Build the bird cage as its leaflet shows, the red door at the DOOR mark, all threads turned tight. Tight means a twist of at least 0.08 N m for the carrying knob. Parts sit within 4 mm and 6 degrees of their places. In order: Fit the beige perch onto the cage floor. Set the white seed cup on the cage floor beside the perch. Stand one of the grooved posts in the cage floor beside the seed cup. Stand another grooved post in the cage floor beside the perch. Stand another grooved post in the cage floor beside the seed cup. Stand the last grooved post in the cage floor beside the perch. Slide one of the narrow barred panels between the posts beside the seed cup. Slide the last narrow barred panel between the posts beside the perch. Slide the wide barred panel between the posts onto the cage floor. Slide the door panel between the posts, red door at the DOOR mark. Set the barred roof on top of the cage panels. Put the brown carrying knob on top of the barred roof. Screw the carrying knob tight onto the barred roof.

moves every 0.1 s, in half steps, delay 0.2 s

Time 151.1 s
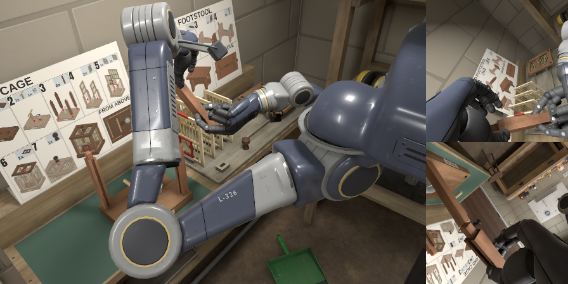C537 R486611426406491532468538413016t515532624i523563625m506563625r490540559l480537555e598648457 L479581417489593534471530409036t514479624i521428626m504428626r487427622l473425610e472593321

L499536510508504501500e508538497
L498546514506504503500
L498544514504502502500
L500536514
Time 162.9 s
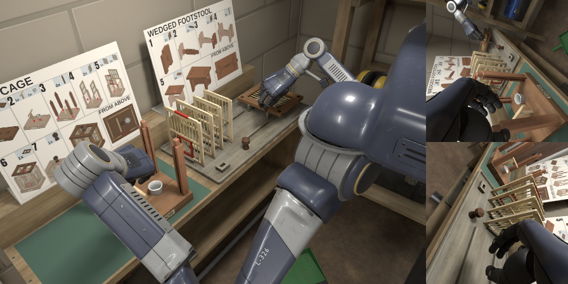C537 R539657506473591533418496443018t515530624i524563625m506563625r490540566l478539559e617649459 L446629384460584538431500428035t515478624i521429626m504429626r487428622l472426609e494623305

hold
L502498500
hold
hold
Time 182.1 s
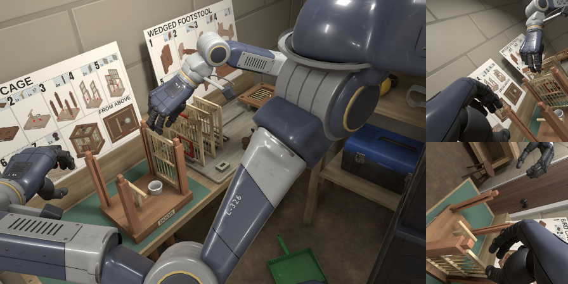C537 R459624432465590526432494427018t515531625i524564626m506563625r490540566l479539559e556611469 L420609370505582557493557418035t515478624i521429626m504429626r487428622l472426609e485596305

R504484502
R505470507
R517468530
R529474558
R541484581
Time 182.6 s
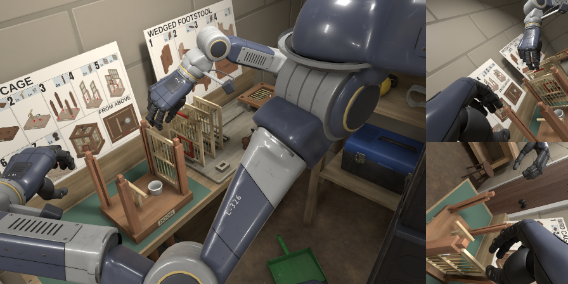C537 R460620433465590526432494427018t515531625i524564626m506563625r490540566l479539559e555610470 L420609370505582557493557418035t515478624i521429626m504429626r487428622l472426609e485596305

R547494596502498498500e551504526
R550496603e551502526
R550496603e550502520
R549496600500500498500
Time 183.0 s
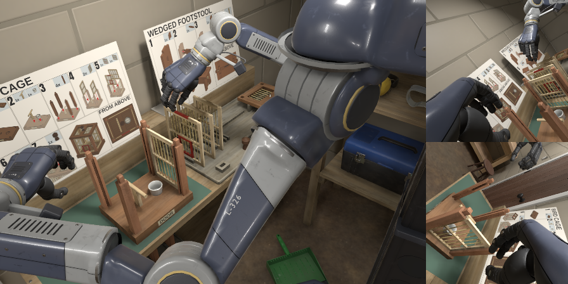C537 R468617452465590526432495426018t515531625i524564626m506563625r490540566l479539559e564611474 L420609370505582557493557418035t515478624i521429626m504429626r487428622l472426609e485596305

R549498600
R549502600
R547510596500498498500
R538532573
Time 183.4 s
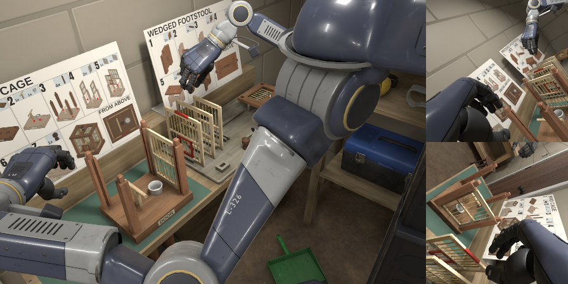C537 R479617474465590526433495426018t515531625i524564626m506563625r490540566l479539559e575612478 L420609370505582557493557418035t515478624i521429626m504429626r487428622l472426609e485596305

R525552547
R512550522
R505538507
R502520500
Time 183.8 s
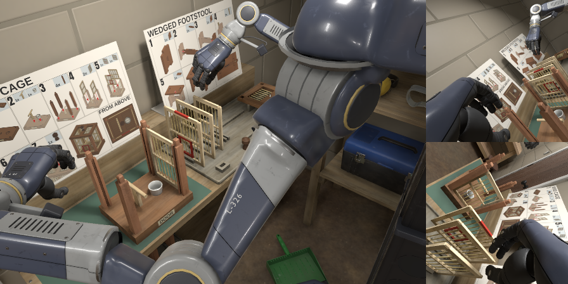C537 R486625489466590526433496426018t515531625i524564626m506563625r490540566l479539559e582614477 L420609371505582557493557418035t515478624i521429626m504429626r487428622l472426609e485596305

hold
hold
R504512500
R504524500502500498500
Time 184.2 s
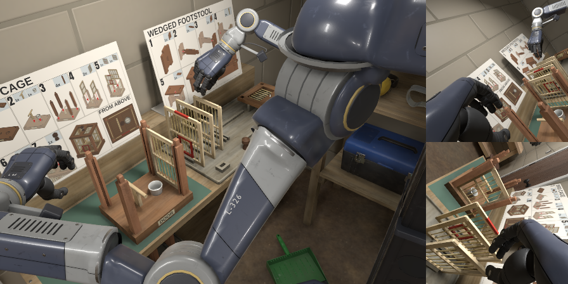C537 R486629489466590526433496426018t515531625i524564626m506563625r490540566l479539559e583615474 L420609370505582557493557418035t515478624i521429626m504429626r487428622l472426609e485596305

R502536500
R502542498
R504538498
R504526500e507504495
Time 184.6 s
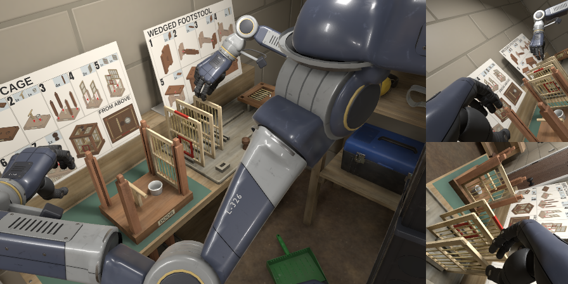C537 R486635489467590527433497426018t515531625i524564626m506563625r490540566l479539559e584617472 L420609370505582557493557418035t515478624i521429626m504429626r487428622l472426609e485596305

R502514500
hold
hold
hold
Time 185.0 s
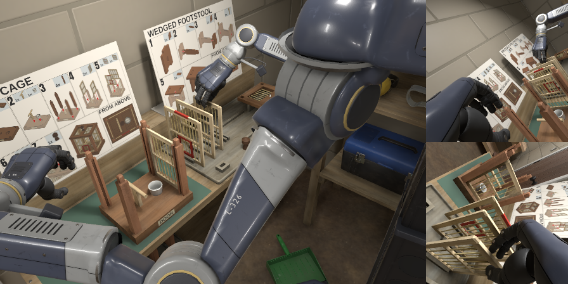C537 R486640489467590527433497426018t515531625i524564626m506563625r490540566l479539559e585618470 L420609370505582557493557418035t515478624i521429626m504429626r487428622l472426609e485596305

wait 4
Rt500505500i499494500m500495500
hold
Rt500505500i500493500m500495500
Rt500505500i500493500m500495500
Rt500505500i500494500m500495500
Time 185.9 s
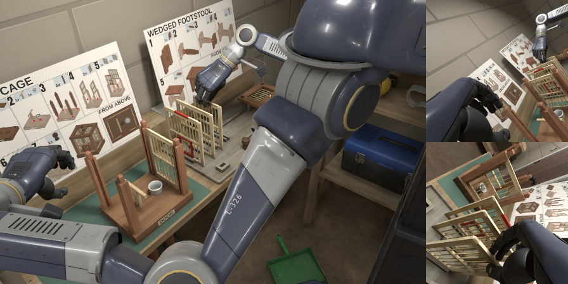C537 R486640489467590527433497426009t515535625i523559626m506559626r490540566l479539559e585618470 L420609370505582557493557418035t515478624i521429626m504429626r487428622l472426609e485596305

Rt500505500i500494500m500495500
Rt500504499i499496499m500498499
Rt501512495i498493497m500496497r500500498l500501499
R502500500t502520492i497490495m500493495r500500497l501500497
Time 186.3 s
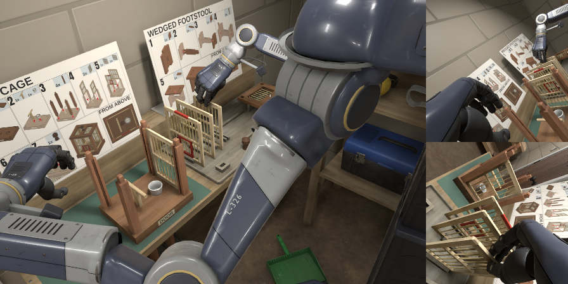C537 R486640489467590527433497426003t515536625i524554627m506555626r490540566l479539559e585618470 L420609370505582557493557418035t515478624i521429626m504429626r487428622l472426609e485596305

Rt502522491i498489495m500491495l501501497
Rr500500497
Ri497489496m499491496l502498500
hold
Ri497490496
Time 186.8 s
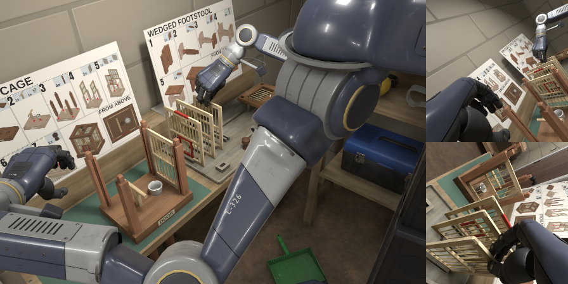C537 R486640489467590527433497426001t516538624i525553626m507554625r490540562l479540556e585618470 L420609370505582557493557418035t515478624i521429626m504429626r487428622l472426609e485596305

Rl501499501
Rl501499501
hold
hold
hold
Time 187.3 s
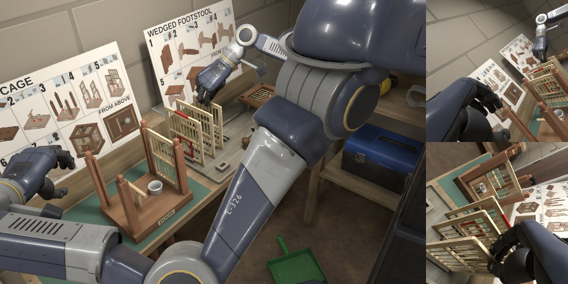C537 R486640489467590527433497426001t515538624i525553626m507554625r490540562l481536557e585618470 L420609370505582557493557418035t515478624i521429626m504429626r487428622l472426609e485596305

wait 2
R502480500
R502458498
R502432500
R502410500
R502390500
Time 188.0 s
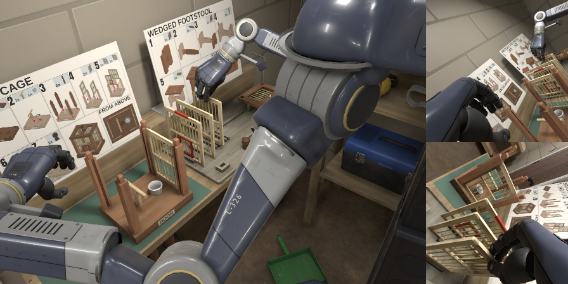C537 R486634488467590527433497426001t515538624i525553626m507554625r490540562l481536557e584617472 L420609370505582557493557418035t515478624i521429626m504429626r487428622l472426609e485596305

R502380500
R502376498e468440563
R502376498e467432560
R502376498e461428554
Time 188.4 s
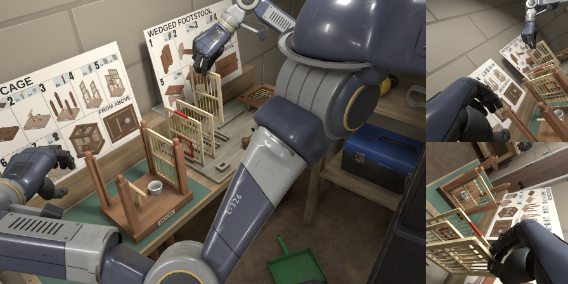C537 R485609489467590527433497426001t515538624i525553626m507554625r490540562l481536557e579609482 L420609370505582557493557418035t515478624i521429626m504429626r487428622l472426609e485596305

R497380492e454424547
R480398467
R461420439
R443456417
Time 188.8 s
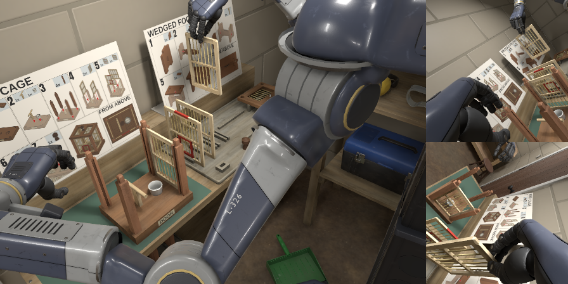C537 R484583487467590527433497426001t515538624i525553626m507554625r490540562l481536557e570593495 L420609371505582557493557418035t515478624i521429626m504429626r487428622l472426609e485596305

R435486404498502502500
R432500397
R434502397e433478470
R433502399
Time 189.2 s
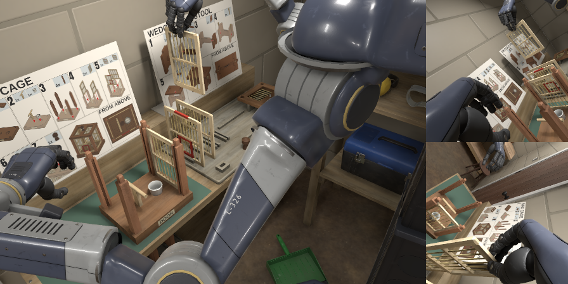C537 R471575468467591526433497426001t515538624i525553626m507554625r490540562l481536557e555584494 L420609370505582557493557418035t515478624i521429626m504429626r487428622l472426609e485596305

R433502401
R433500401498502502500
R435502400
R433502399
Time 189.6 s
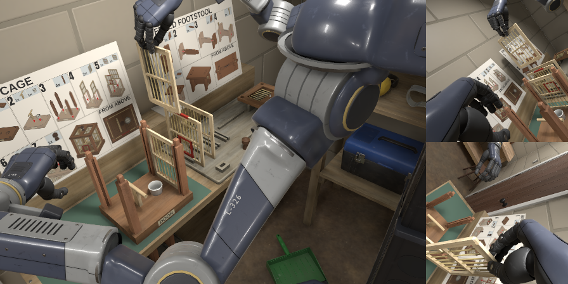C537 R455576446467591526432497426001t515538624i525553626m507554625r490540562l481536557e540578486 L420609370505582557493557418035t515478624i521429626m504429626r487428622l472426609e485597305

R433502401e443468435
R433500401500500504500e448468429
R435500404e451468422
R440502410498500502500e457468420
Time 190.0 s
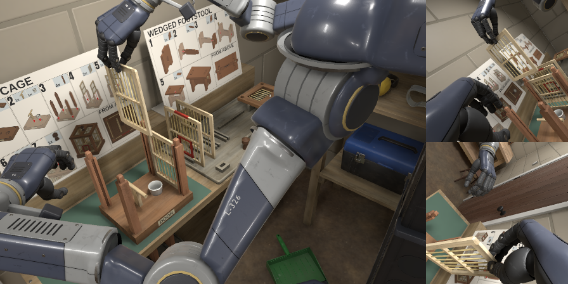C537 R440576423467591526432496427001t515538624i525553626m507554625r490540562l481536557e526572472 L419609370505582557493557418035t515478624i521429626m504429626r487428622l472426609e485596305

R449504423e468472428
R468514450
R485522476
R496518496
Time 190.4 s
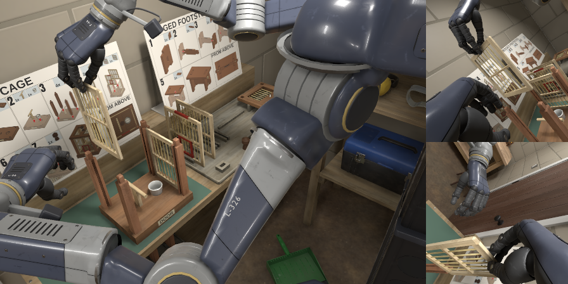C537 R426577404467591525432495427001t515538624i525553626m507554625r490540562l481536557e516565455 L419609370505582557493557418035t515478624i521429626m504429626r487428622l472426609e485597305

hold
R504500504500500502500
hold
hold
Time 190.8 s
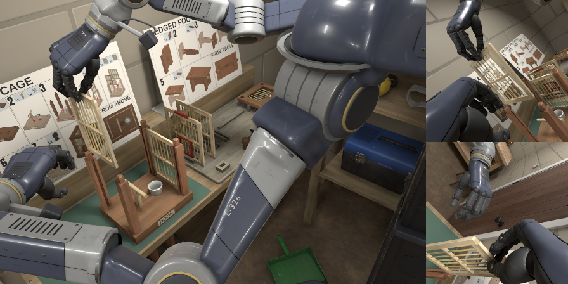C537 R425580403466591525432495427001t515538624i525553626m507554625r490540562l481536557e515566452 L420609371505582557493557418035t515478624i521429626m504429626r487428622l472426609e485597305

hold
hold
hold
hold
hold
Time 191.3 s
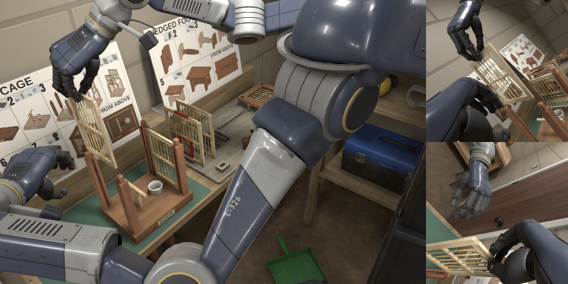C537 R425580403466591525432494427001t515538624i525553626m507554625r490540562l481536557e515566453 L420609370505582557493557418035t515478624i521429626m504429626r487428622l472426609e485597305

hold
R506498501
hold
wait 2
R504502500
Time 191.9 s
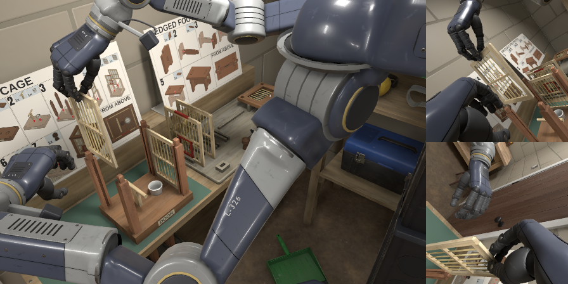C537 R425580403466591525432494427001t515538624i525553626m507554625r490540562l481536557e515566453 L420609370505582557493557418035t515478624i521429626m504429626r487428622l472426609e485597305

R504508500502502502500
R506510501502502504500
R506508501
R504504502500500502500
hold
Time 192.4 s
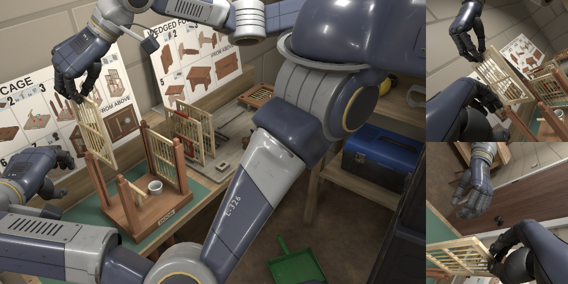C537 R425582403465590526431494428001t515538624i525553626m507554625r490540562l481536557e516567453 L420609370505582557493557418035t515478624i521429626m504429626r487428622l472426609e485597305

hold
hold
hold
hold
hold
